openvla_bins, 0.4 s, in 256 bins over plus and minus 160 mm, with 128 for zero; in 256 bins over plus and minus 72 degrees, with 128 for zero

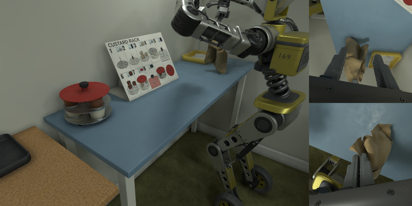R 379 -443 1248, -19 95 26, 13 -24 96, 2. L 220 -378 1064, 32 59 74, -70 -39 61, 47. Base. Camera 463, 0 -89 -46

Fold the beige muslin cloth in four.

123 114 122 125 101 128 4 137 107 136 132 128 122 110 128 128 128
